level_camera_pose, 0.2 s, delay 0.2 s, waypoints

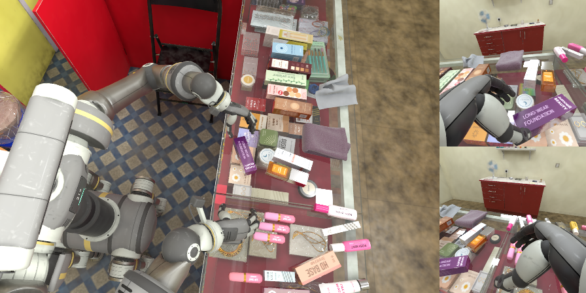R 67 671 119, 14 79 60, 97 0 -22, 59, tips 12 4 104, 18 75 106, 3 75 106, -11 75 102, -23 76 91. L 96 774 383, 14 84 -52, -97 0 -26, 57, tips 13 -5 104, 18 -74 105, 3 -74 105, -10 -74 102, -24 -74 92. Camera 849, 3 92 40, 100 -3 0
R517668280514579560597500478059t500500500i500500500m500500500r500500500l500500500 L524693346514584448403500474057t500500500i500500500m500500500r500500500l500500500

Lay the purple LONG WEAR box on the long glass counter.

Ri500501500l500501500 L523680351514584448403500475059t500502500i499499500m500499500r500498500l500498500
